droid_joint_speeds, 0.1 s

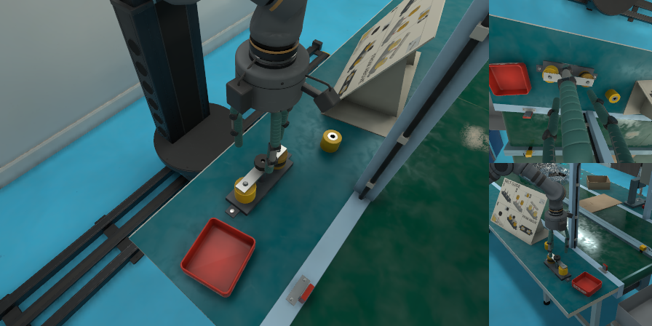R joints 5 33 45 83 -17 60 73, 556 -283 873, 0 0 -100, -80 60 0, 78. Torso joints 731. Camera 742 -566 1299, -36 45 -82, 77 64 1

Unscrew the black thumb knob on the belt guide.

[-0.01, 0.00, 0.05, 0.00, 0.01, -0.05, 0.01, 0.48, 0.000]
